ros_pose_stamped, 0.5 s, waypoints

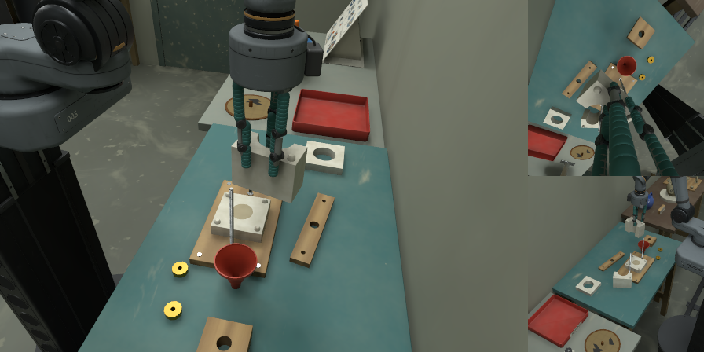R 496 -8 280, 2 -1 -100, -15 -99 1, 38. Base. Camera 612 -463 628, -19 75 -63, 96 28 5
pose: {position: {x: 0.4961, y: -0.0078, z: 0.2797}, orientation: {x: 0.997, y: -0.074, z: 0.008, w: 0.004}}
gripper: {position: 0.0384}
base: {forward: 0.0000, left: 0.0000, turn_left: 0.000}

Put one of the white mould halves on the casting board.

pose: {position: {x: 0.4357, y: 0.0415, z: 0.2383}, orientation: {x: 1.000, y: 0.031, z: 0.003, w: 0.000}}
gripper: {position: 0.0289}
